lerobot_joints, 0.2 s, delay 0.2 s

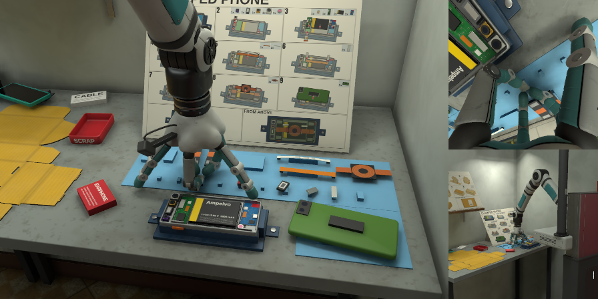R joints -3 42 102 0 35 -11, 594 27 9, 0 0 -100, 97 24 0, 18, tips 0 -17 133, 104 -34 136, 10 14 132, -10 14 133, -103 -33 137. Torso joints 689. Base. Camera 81 -281 485, 74 37 -57, 42 -91 -4
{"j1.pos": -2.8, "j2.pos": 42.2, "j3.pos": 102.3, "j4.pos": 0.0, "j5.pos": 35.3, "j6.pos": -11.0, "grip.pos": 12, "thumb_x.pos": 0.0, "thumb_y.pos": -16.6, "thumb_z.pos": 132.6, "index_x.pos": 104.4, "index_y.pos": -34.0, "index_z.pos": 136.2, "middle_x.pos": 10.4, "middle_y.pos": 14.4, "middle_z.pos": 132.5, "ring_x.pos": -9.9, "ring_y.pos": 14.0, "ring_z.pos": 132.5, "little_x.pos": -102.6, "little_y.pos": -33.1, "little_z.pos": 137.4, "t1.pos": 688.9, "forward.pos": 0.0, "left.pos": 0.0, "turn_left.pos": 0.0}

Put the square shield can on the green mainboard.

{"j1.pos": -2.6, "j2.pos": 37.8, "j3.pos": 104.8, "j4.pos": 0.0, "j5.pos": 37.2, "j6.pos": -11.2, "grip.pos": 2, "thumb_x.pos": 0.0, "thumb_y.pos": -14.9, "thumb_z.pos": 131.6, "index_x.pos": 101.4, "index_y.pos": -33.0, "index_z.pos": 138.2, "middle_x.pos": 9.3, "middle_y.pos": 13.3, "middle_z.pos": 131.6, "ring_x.pos": -9.0, "ring_y.pos": 12.1, "ring_z.pos": 131.5, "little_x.pos": -102.5, "little_y.pos": -32.9, "little_z.pos": 137.7, "t1.pos": 688.9, "forward.pos": 0.0, "left.pos": 0.0, "turn_left.pos": 0.0}
